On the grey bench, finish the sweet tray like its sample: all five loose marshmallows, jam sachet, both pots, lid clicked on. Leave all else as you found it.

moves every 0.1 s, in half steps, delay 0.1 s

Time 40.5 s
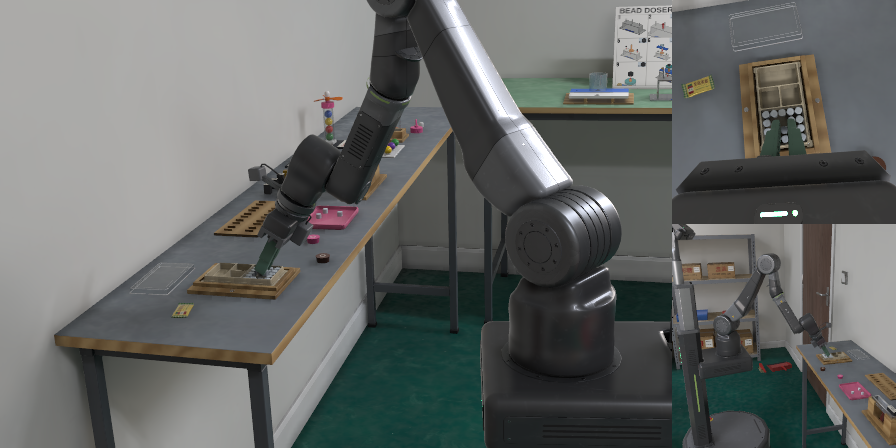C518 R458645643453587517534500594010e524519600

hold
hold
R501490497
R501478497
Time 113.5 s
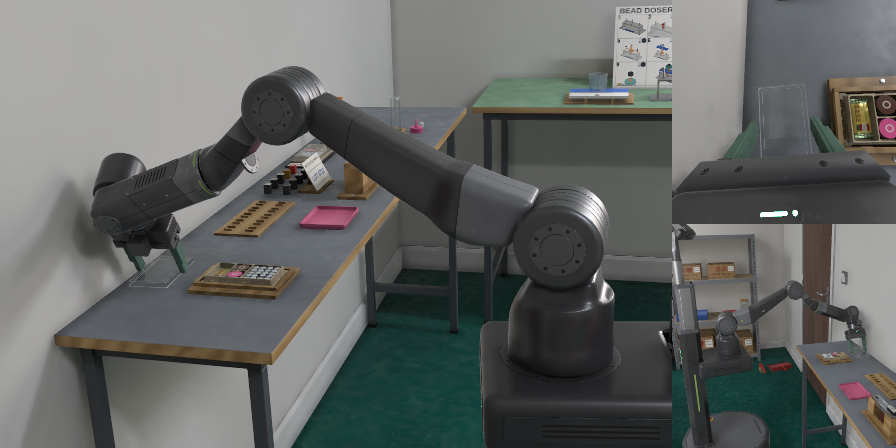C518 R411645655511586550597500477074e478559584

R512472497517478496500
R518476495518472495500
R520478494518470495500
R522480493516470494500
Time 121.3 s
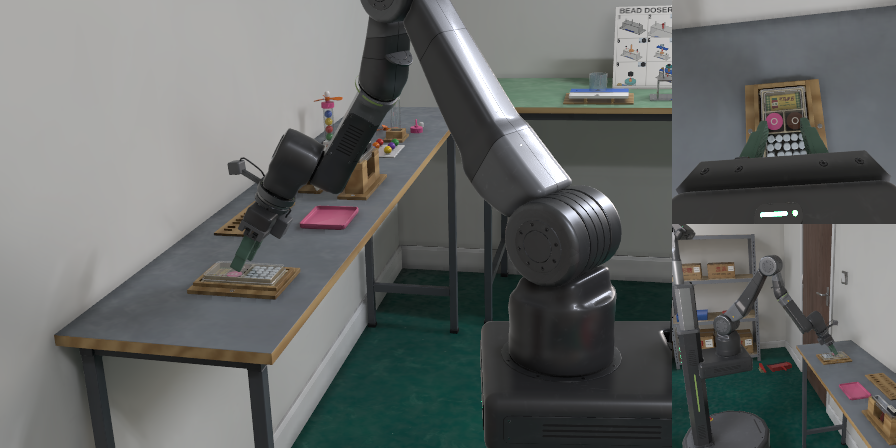C518 R449642646452586515529500596046e523521602

hold
R497506499
R494514499
R497518499
R502518499
R502526499
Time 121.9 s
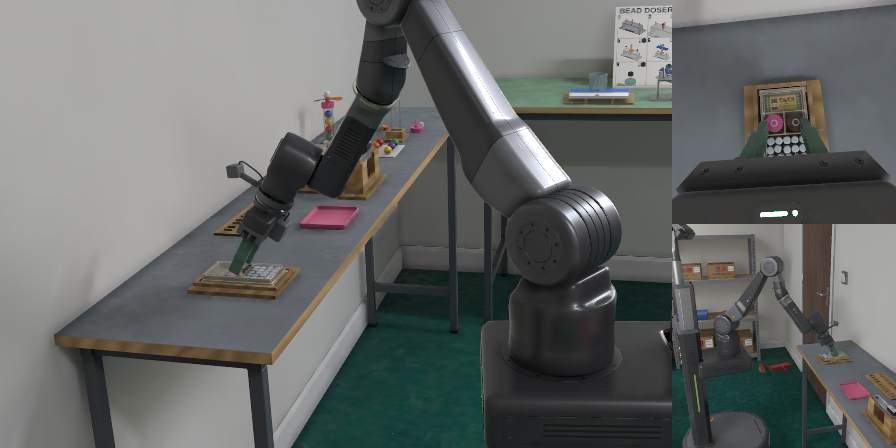C518 R448644646451586515529500596046e521522603

R501532497
hold
hold
R501516497
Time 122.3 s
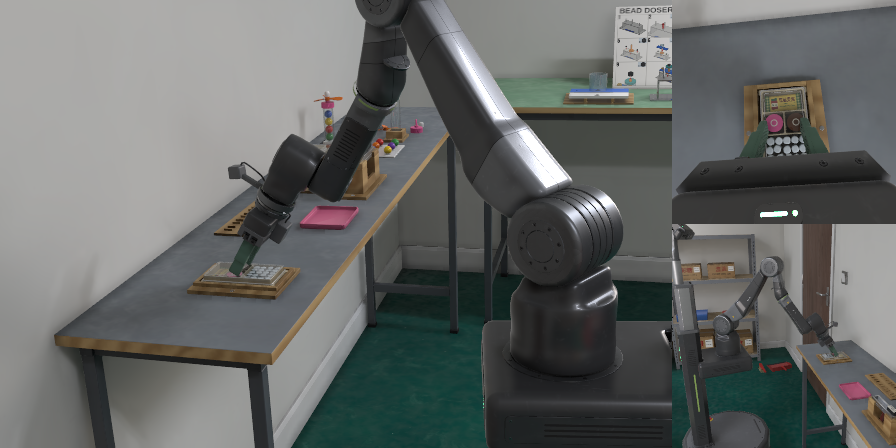C518 R448644646450585515529500596046e520523603

R501502497
R501490497
R500482500
R502482499
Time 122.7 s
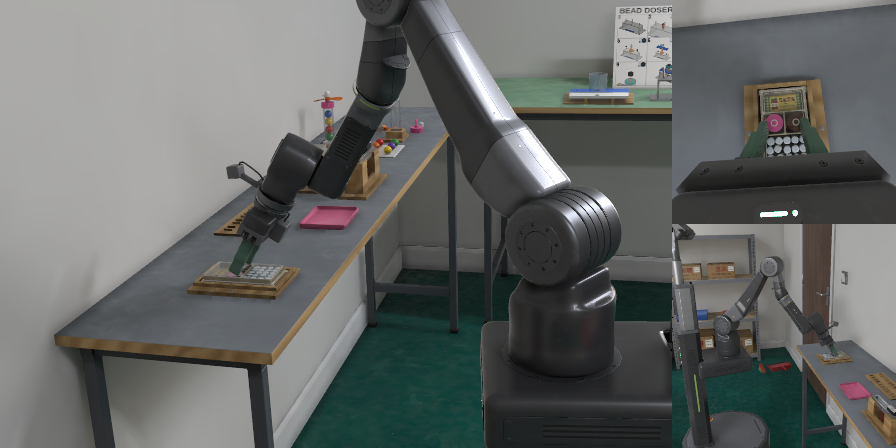C518 R448644646451586515529500596046e522522603

hold
hold
hold
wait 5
R501476497500500500540
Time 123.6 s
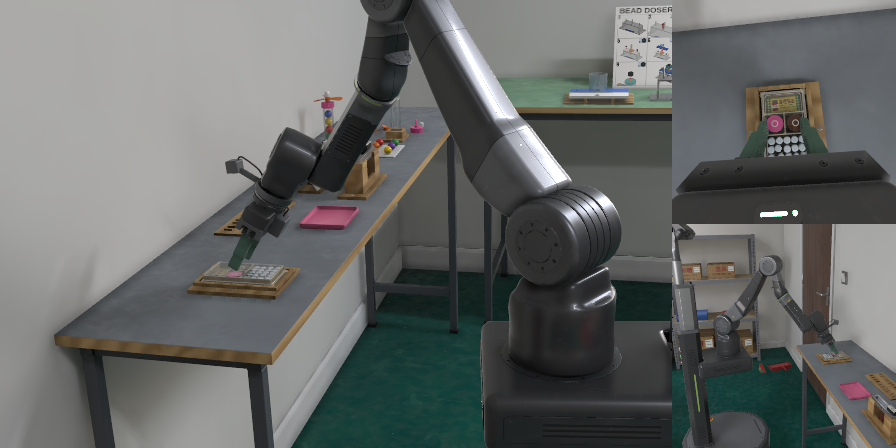C518 R448642646452586515529500596046e523521602

R504454495500500500540
R516436487500500500540
R528430477500500500540
R539430469500500500540
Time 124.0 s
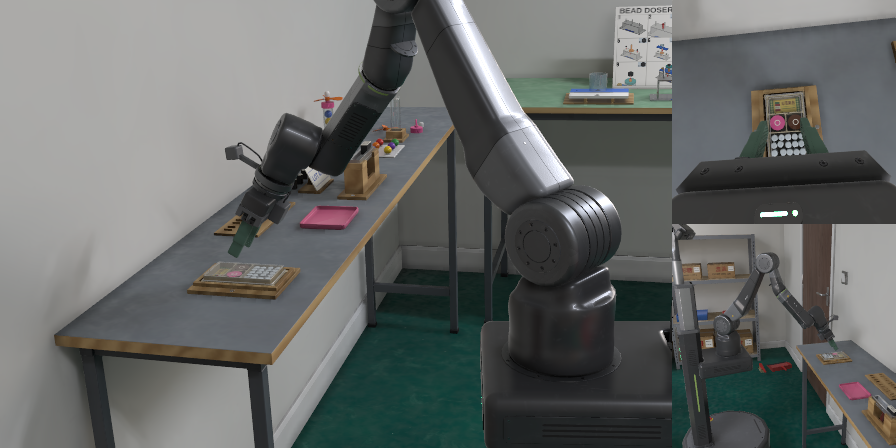C518 R449633645452586515529500596046e527516599

R546436465500500500540
R545444463500500500524
R540452466
R529466476
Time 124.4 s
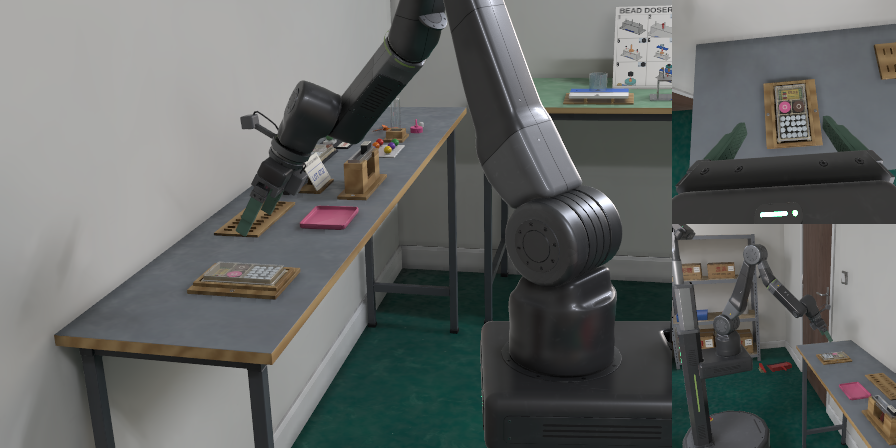C518 R458619638452586515529500596110e539507588

R519478485
R509488492
hold
hold
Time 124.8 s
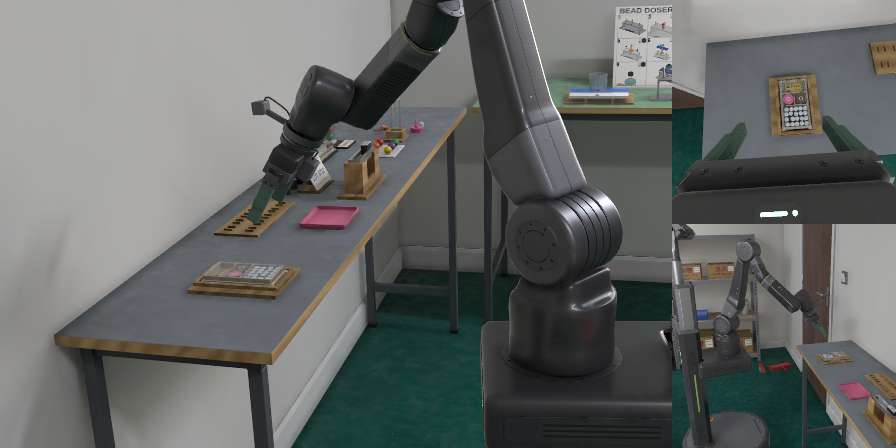C518 R462614634452586515529500596110e544503582

hold
hold
hold
hold
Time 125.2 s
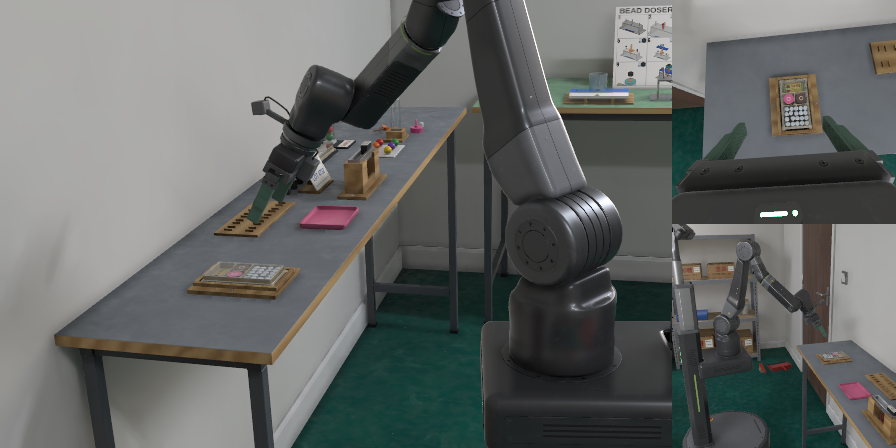C518 R462614634452586515529500596110e544503582

hold
hold
hold
hold
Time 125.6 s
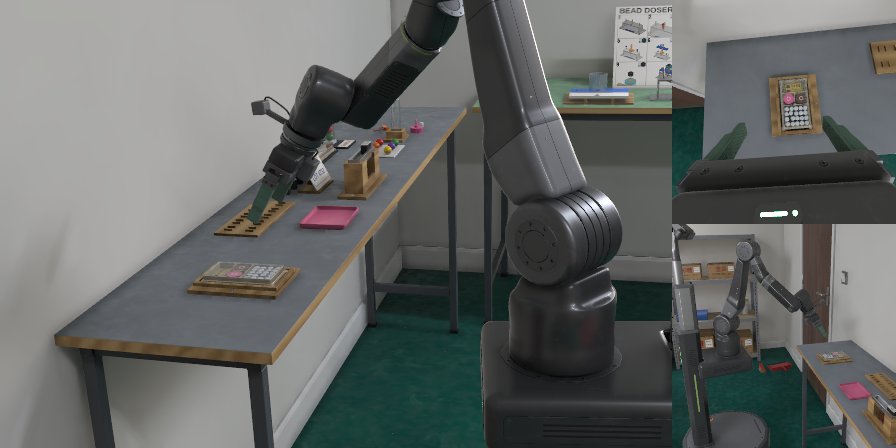C518 R462614634452586515529500596110e544503582

done
